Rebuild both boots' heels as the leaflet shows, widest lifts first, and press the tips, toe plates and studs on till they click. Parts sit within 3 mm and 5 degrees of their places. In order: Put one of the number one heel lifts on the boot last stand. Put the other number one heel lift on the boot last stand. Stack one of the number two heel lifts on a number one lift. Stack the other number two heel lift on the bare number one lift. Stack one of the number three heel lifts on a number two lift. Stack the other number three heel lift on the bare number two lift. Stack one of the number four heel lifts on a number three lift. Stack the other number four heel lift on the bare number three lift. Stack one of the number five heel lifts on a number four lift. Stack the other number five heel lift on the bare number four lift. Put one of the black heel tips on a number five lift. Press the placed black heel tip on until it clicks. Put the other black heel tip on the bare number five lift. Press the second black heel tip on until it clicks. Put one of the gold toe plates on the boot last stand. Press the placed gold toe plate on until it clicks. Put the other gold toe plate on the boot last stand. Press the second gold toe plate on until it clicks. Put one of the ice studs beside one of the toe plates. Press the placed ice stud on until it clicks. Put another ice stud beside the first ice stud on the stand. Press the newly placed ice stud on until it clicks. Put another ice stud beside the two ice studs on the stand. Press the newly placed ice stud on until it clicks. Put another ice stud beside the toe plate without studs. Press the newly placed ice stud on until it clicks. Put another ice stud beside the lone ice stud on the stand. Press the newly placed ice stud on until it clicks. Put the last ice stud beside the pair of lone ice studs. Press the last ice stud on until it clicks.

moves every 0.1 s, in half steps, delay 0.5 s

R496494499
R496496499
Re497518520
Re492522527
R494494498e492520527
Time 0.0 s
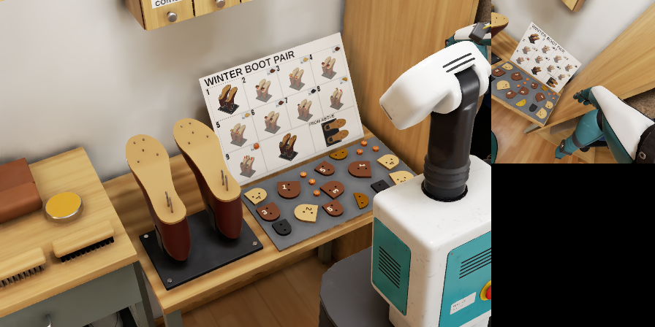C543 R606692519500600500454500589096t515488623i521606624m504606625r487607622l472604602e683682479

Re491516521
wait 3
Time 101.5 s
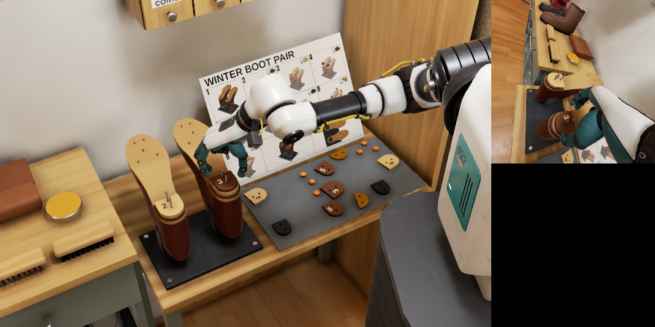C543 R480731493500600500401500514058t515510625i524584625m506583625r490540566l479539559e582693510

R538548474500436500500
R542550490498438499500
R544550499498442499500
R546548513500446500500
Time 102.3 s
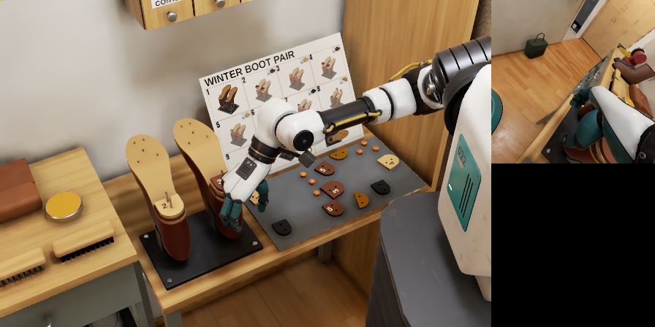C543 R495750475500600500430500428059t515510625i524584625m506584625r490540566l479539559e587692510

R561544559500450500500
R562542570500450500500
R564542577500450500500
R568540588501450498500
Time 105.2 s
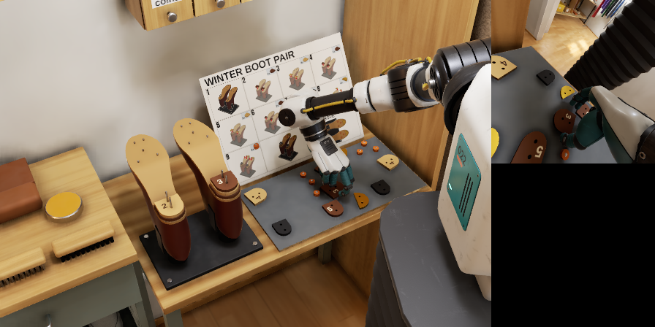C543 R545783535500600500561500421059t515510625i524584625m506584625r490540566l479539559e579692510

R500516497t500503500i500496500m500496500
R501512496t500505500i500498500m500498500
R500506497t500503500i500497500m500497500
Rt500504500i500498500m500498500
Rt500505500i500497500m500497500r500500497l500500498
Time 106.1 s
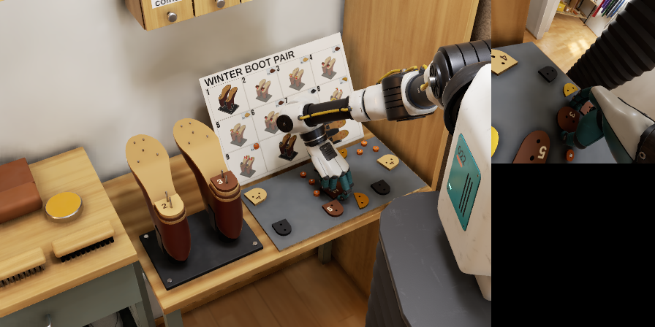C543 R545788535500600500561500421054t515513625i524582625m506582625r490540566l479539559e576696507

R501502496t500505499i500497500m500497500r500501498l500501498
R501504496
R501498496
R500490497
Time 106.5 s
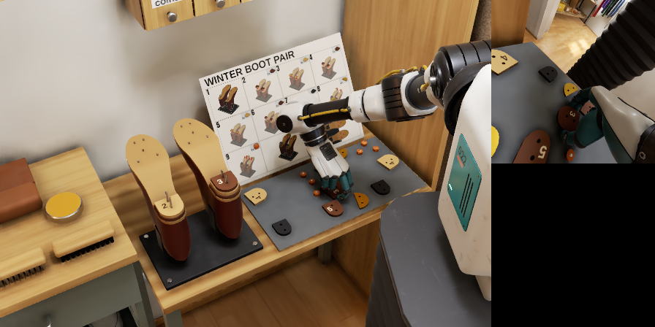C543 R545788535500600500562500421049t515515625i524579625m506579625r490540562l479539556e575696507

R500480497t500506500r499501499l500500499
R500474497
R501478496
R501484496
hold
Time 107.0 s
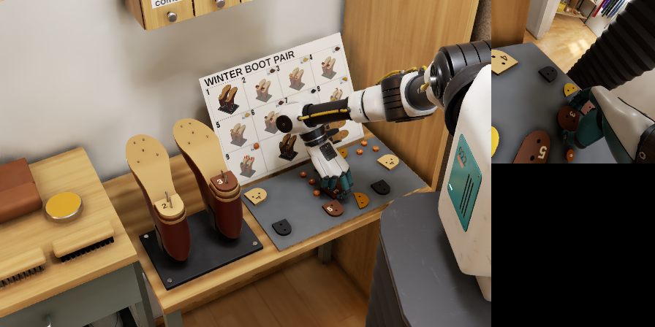C543 R546788535500600500562500421048t515515624i524578625m506578625r490541560l479540555e575696507

hold
hold
R487478490
R474458482500502500500
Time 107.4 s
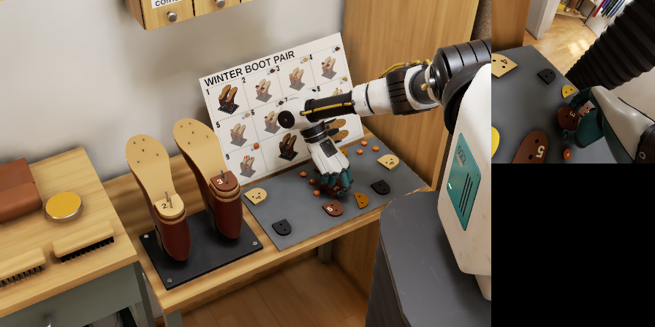C543 R546784535500600500561500421047t515516625i524578626m506579626r490542560l478540554e579693510

R451436469500506500500
R432424454500510500500
R418414445500512500500
R414412441498514499500
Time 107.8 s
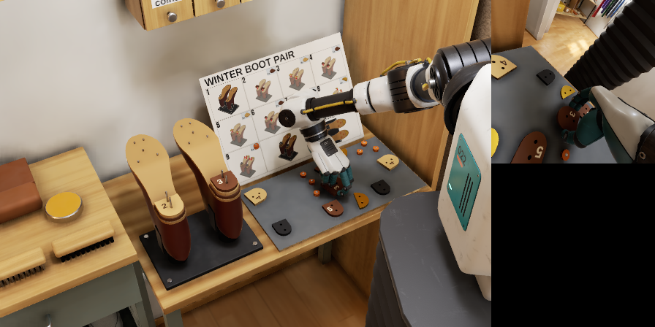C543 R545784535500600500561500421047t515516625i524578626m506579626r490542560l478540554e579692510

R412412440498516499500
R411412439500518500500
R412414440500522500500
R411414442499524502500
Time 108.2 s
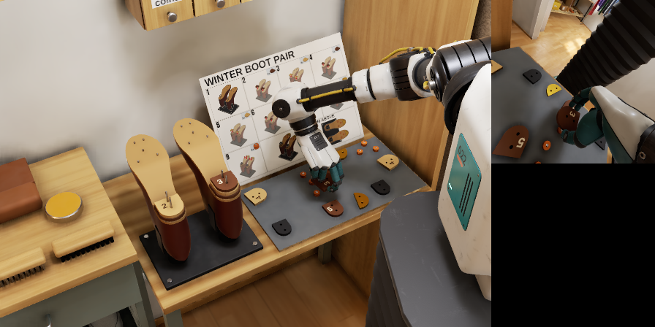C543 R537773529500600501559501419047t515516625i524578626m506579626r490542560l478540554e580686514

R411418442499528502500
R411420442500532500500
R409420440500538500500
R405422440499544502500
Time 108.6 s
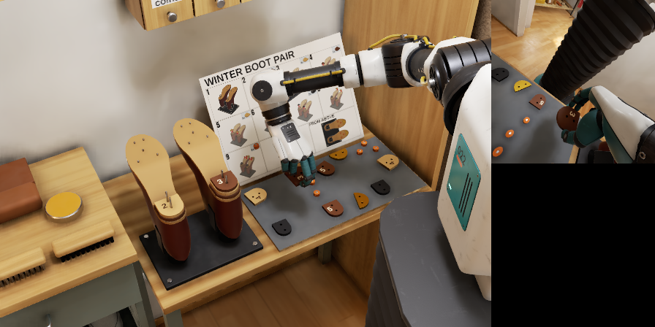C543 R517754516500600501548501412047t515516625i524578626m506579626r490542560l478540554e574681517

R402426440499552502500t501505499m500496499
R402434443500558500500
R406444445500566500500
R409456450500572500500
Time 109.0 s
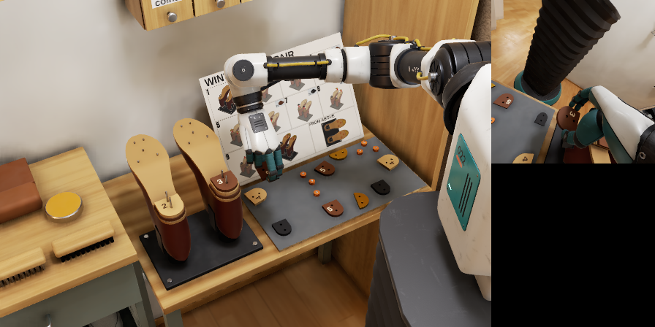C543 R501740506500600501532501405047t515516625i524578626m506579626r490542560l478540554e567683516

R412472456499576502500
R416486461500580503500
R425504469502580501500
R432518474502578501500
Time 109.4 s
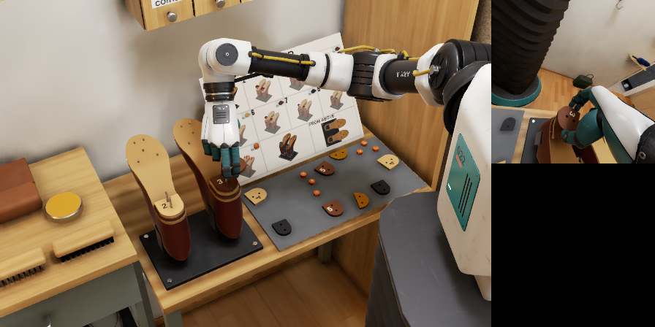C543 R482726494500600500498500400047t515516624i524578626m506578625r490542560l478540554e556687510

R444530481502570501500
R459538488502556501500
R478538493502534501500
R492536497502516501500
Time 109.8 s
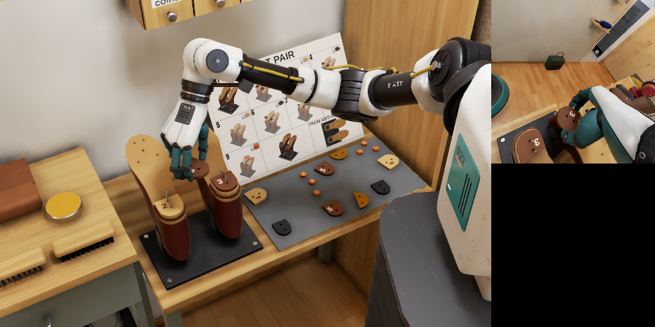C543 R462720485501600500443500418047t516516624i524578626m506578625r490542560l478540554e548695499

R502526501
hold
R504502498502500501500
R502498497
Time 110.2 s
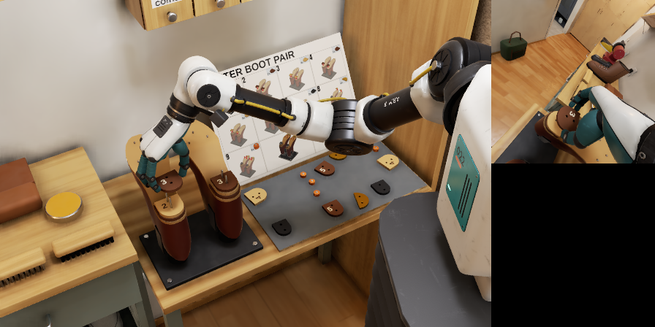C543 R451725481501600499413500450047t516516624i524578626m506578625r490542560l478540554e545703486

hold
hold
R501500498
R503502500501498498500
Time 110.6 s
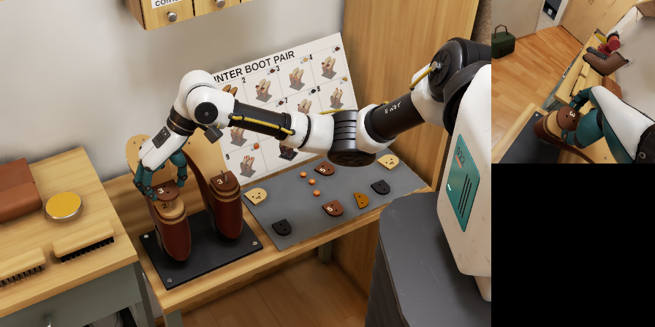C543 R450730481500600499411500454047t516516624i524578626m506578625r490542560l478540554e546705485

R504504498
R502504497500498500500
R501504498
R501506498
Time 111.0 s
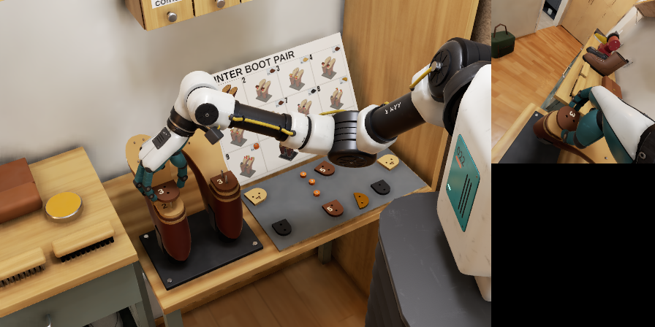C543 R450730481500600500411500454047t516516624i524578626m506578625r490542560l478540554e546705485

R501510498
R502516497
R501520498502500501500
R501522498
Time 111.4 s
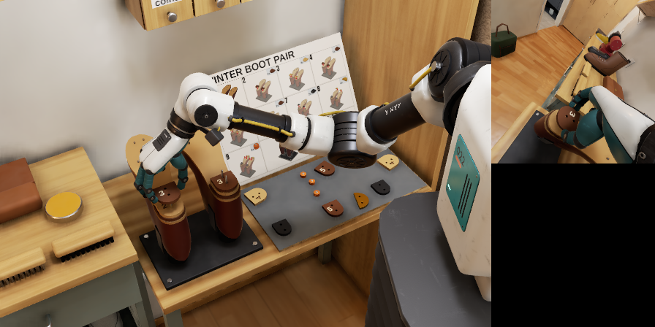C543 R450732481500600500412500453047t516516624i524578626m506578625r490542560l478540554e546705485

R502520497
R502516497
hold
R501500498t499505500
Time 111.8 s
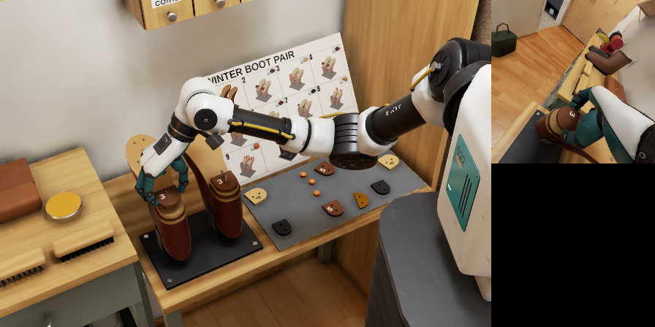C543 R450735481500600500412500453047t516516624i524578626m506578625r490542560l478540554e547706484

hold
hold
Rt500504500m500498500
Rt500501500i500499500m500499500
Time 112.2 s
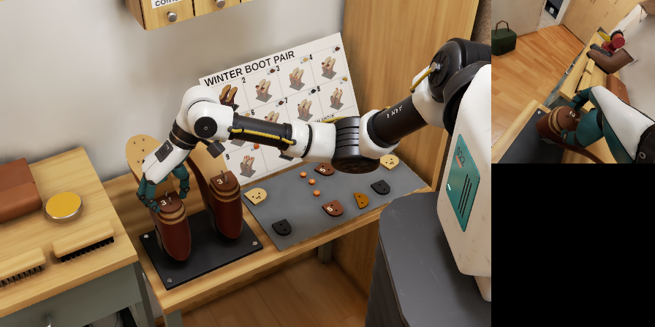C543 R450739481500600500412500453047t516516624i524578626m506578625r490542560l478540554e547707483

Rt500499500i500501500m500501500
Rt500497500i500504500m500503500
Rt500496500i500505500m500504500
hold
Rr500500502l500500502
Rm500501500r500500503l501498503
R502492497m500501500
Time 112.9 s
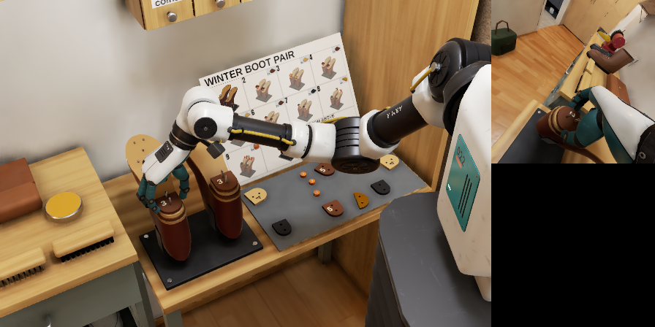C543 R450739481500600500412500453049t515515625i524578626m506579625r490542560l478540554e547707483

R502472497r500500502l501499503
R504448498500498500500r500500502
R511428499500486500500r500500502
R524424502500470500500l500500501
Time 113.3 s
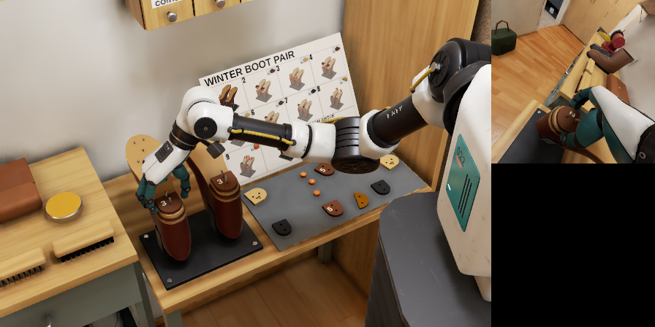C543 R450739481500600500412500453057t515511625i524583626m506582625r490542561l478540555e547707483

R545434508500448500500r500499501l500500501
R564450516500428500500r500499501
R579468522498416499500
R587484529498412499500r500499501
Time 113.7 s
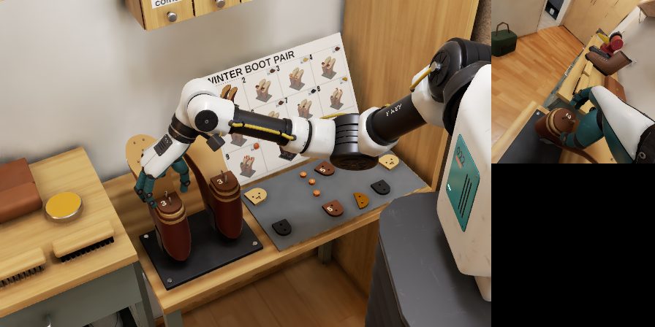C543 R451733481500600500413500452057t515511625i524583626m506583625r490542564l479539558e547706484

R592502538498414499500
R596516546498416499500
R599534556498426499500
R601554565500438497500
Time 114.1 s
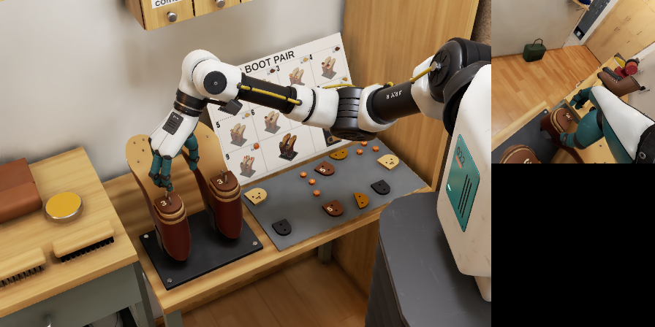C543 R460722484499600501438500422057t515511625i524583626m506583625r490541565l479539559e548698496

R592572574500460497500
R581584578
R564594580498510499500
R549600580500534500500
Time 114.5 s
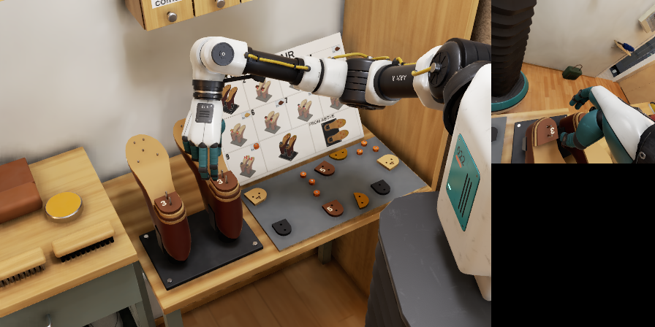C543 R478723492499600501491500400057t515511625i524583626m506583625r490540566l479539559e554688508

R529606576500560500500
R514608572503578500500
R500602561503588500500
R492596552502592501500
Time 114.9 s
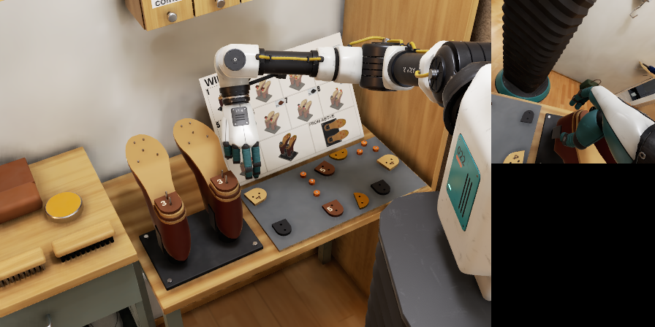C543 R497741509500600500511500401057t515511625i524583626m506583625r490540566l479539559e566682516

R483586540502586501500
R481578531502576501500
R483562518502552501500
R489548507502530501500
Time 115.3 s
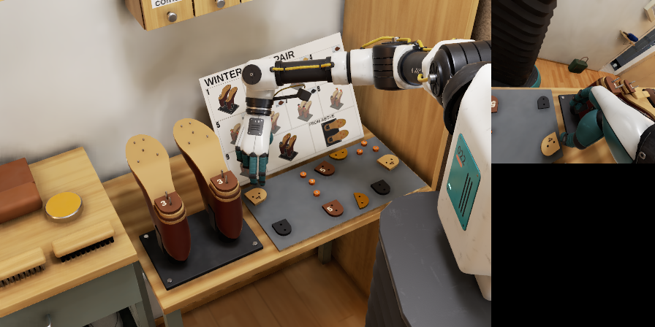C543 R500760523501600500471500404057t515511625i524583626m506583625r490540566l479539559e571683516

R494528498
R497512495
hold
hold
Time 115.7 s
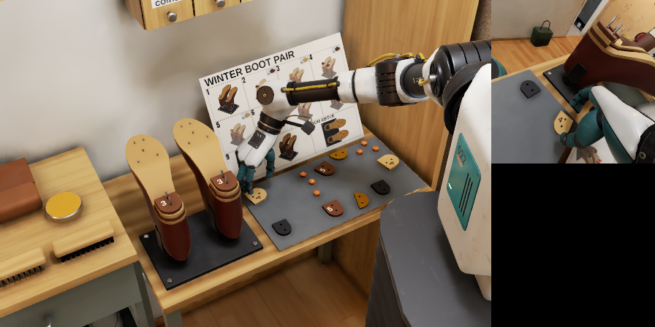C543 R497779532500600499423500437057t515511625i524583626m506583625r490540566l479539559e572692510

hold
R501502498
R500508497
R501514496
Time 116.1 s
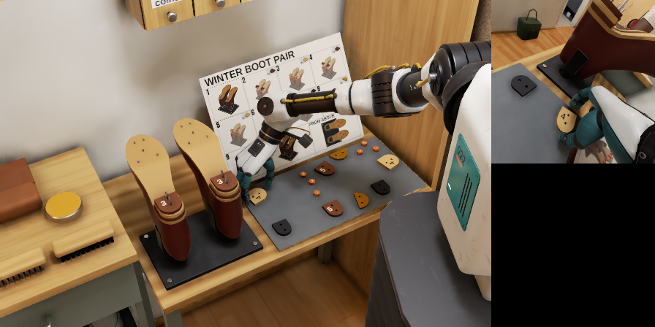C543 R496783532500600500419500441057t515511625i524583626m506583625r490540566l479539559e570695507

R501516496
R501514496t500505500i500498500m500498500r500500499
R500506497t500503500i500497500m500497500r500500501
R500500497t500504500i500498500m500498500r500500499
Rt500505500i500498500m500497500r500501498l501501498
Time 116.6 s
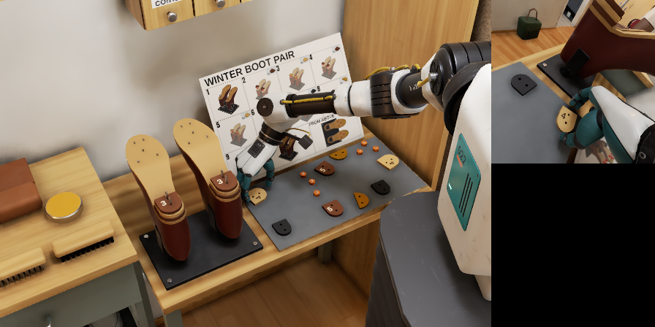C543 R496785532500600500420500441057t515511625i524583626m506583625r490540566l479539559e569695507

Ri500498500r500500497
Rr500500497l501500497
Rt500505499i500498499m500498499r500500497l500500498
R501500496t500505499i500497499m500497499l500500498
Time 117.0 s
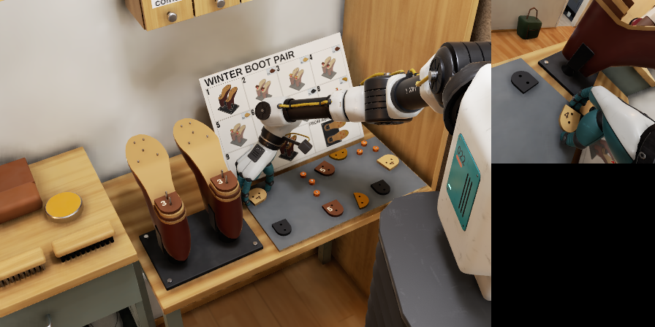C543 R496788532500600500420500441054t515512625i524581626m506581625r490540566l479539559e565697505

R501502496t500505499i500498500r500501498
R499504494m500498500l500501499
R501496496t500505500
R501488496r500501499
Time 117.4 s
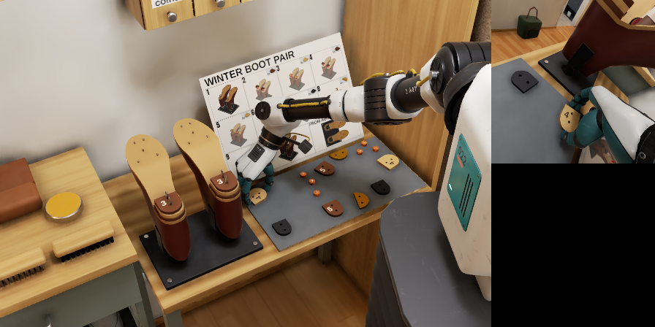C543 R496788532500600500420500441051t515514625i524580626m506580625r490540563l479539557e565697505

R500480497t500506500i500499500m500498500
R500474497i500497500m500497500
R502478497
R502484497
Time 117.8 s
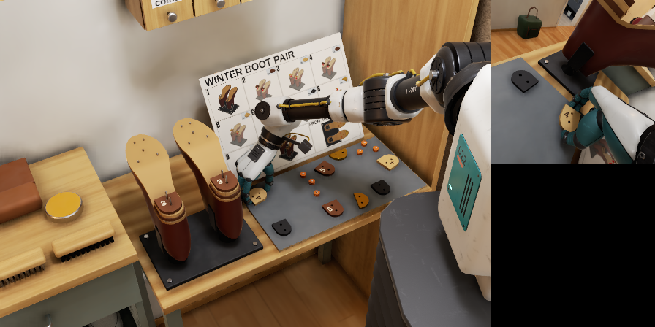C543 R496788532500600500420500441048t515515624i524577625m506578625r490541561l479540555e565697504

R501490496
hold
hold
R498482496500510500500
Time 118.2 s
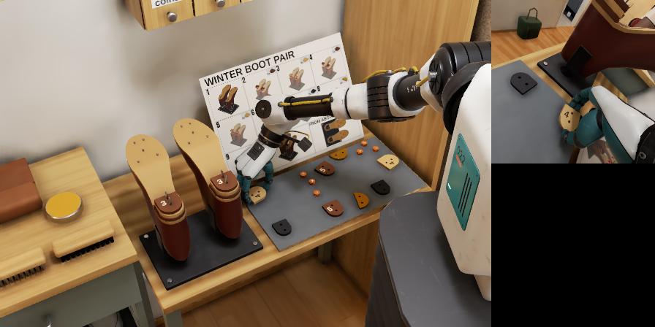C543 R496785532500600500420500441047t515516624i524578626m506578625r490542560l478540555e569695507

R497470495500520500500
R496468492500532500500
R497476488500540500500
R496484486500540500500
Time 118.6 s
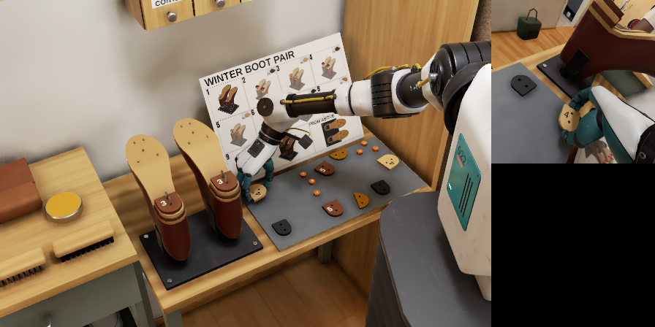C543 R496784532500600500420500441047t515516625i524578626m506578625r490542560l478540555e569695507

R494486488500538500500
R496488489500536500500
R497488488500536500500
R497488488500534500500
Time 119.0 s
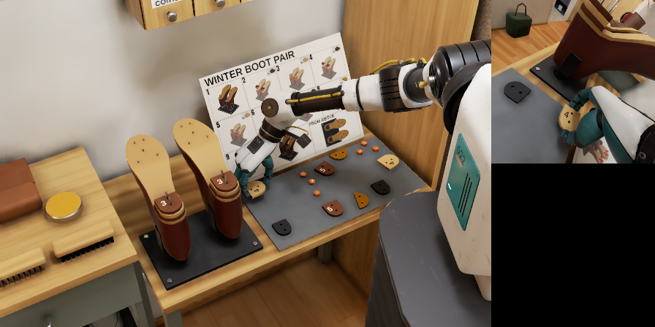C543 R496779531500600500411500454047t515516625i524578626m506578625r490542560l478540555e578691511

R497486488500532500500
R500484487500532500500
R502482488502532501500
R503480487502532501500
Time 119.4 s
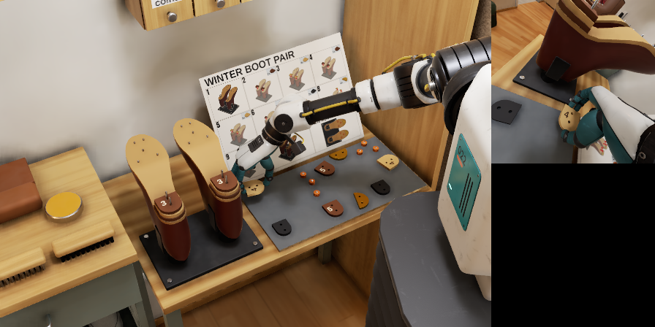C543 R495777529500600500402500479047t515516625i524578626m506578625r490542560l478540555e585691511

R501480486500534500500
R501476486500536500500t501505499
R502470484500538500500
R503460480500542500500
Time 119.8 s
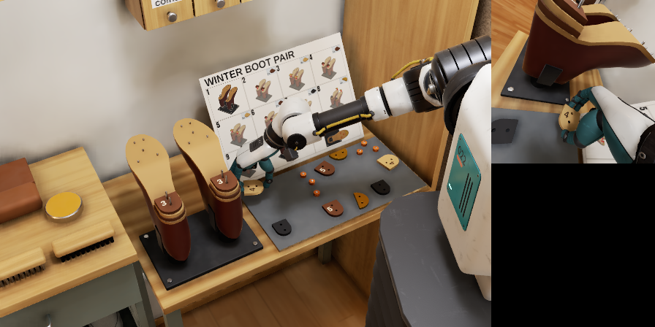C543 R495775527501600500400501499047t515516625i524578626m506578625r490542560l478540555e589692510

R504452475500546500500
R504434470500552500500
R503420464500556500500
R499404456500554500500
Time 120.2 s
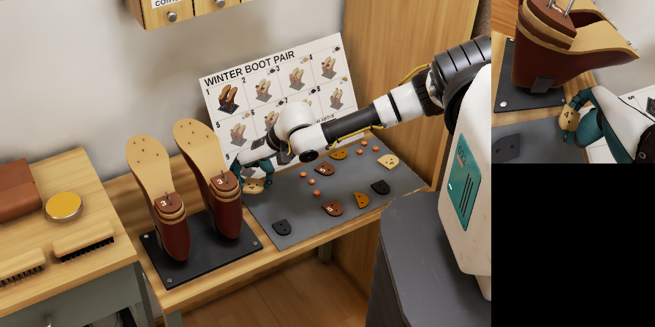C543 R495771525500600500403500525047t515516624i524578626m506578625r490542560l478540555e594693508

R493396451501548498500
R484392446500542497500
R474398443500536497500
R458410441498528499500
